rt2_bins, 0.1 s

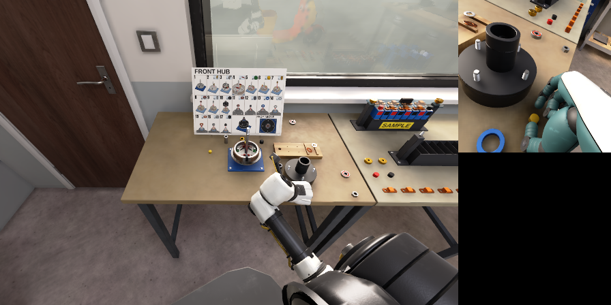R 316 -437 6, 30 -17 -94, -36 -93 5, 11, tips 17 28 106, 18 65 107, 6 43 75, -10 41 66, -22 39 59. Base. Head -27 46. Camera 67 -41 653, 61 -31 -73, -45 -89 0

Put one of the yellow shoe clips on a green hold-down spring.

0 128 128 126 128 128 128 226 128 128 128 128 128 128 128 128 128 128 128 128 128 128 128 128 128 128 128 128
